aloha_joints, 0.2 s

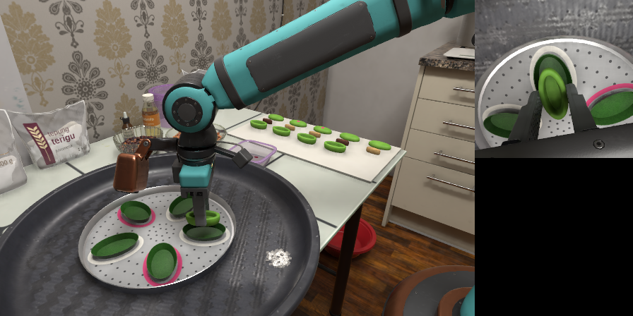R joints -25 10 107 0 63 -2, 660 275 61, 0 0 -100, -45 89 0, 31. Camera 343 678 449, 45 -76 -46, -87 -50 -2
[-0.430, 0.171, 1.865, 0.000, 1.104, -0.042, 0.28]

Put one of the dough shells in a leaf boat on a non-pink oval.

[-0.431, 0.175, 1.882, -0.006, 1.077, -0.029, 0.26]
